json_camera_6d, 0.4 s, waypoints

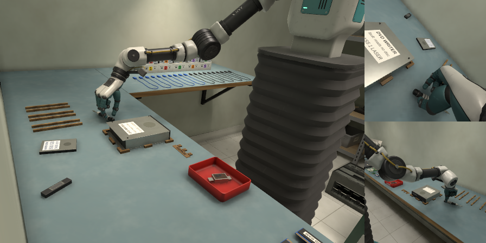R -279 -29 1000, -9 91 40, -61 27 -75, 11, tips 15 29 124, 15 65 125, 6 44 73, -10 40 65, -21 39 58. Base. Camera 1226, 9 -91 -40
{"arm": {"position": [-0.279, -0.029, 1.000], "rotation": [0.788, 0.308, -0.533, -0.610, 0.268, -0.746], "gripper": 0.011, "thumb": [0.015, 0.029, 0.124], "index": [0.015, 0.065, 0.125], "middle": [0.006, 0.044, 0.073], "ring": [-0.010, 0.040, 0.065], "little": [-0.021, 0.039, 0.058]}, "base": [0.000, 0.000, 0.000]}

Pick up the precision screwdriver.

{"arm": {"position": [-0.280, -0.015, 1.006], "rotation": [0.782, 0.314, -0.538, -0.616, 0.261, -0.743], "gripper": 0.016, "thumb": [0.015, 0.025, 0.124], "index": [0.015, 0.069, 0.126], "middle": [0.006, 0.043, 0.074], "ring": [-0.010, 0.040, 0.066], "little": [-0.021, 0.039, 0.059]}, "base": [0.000, 0.000, 0.000]}
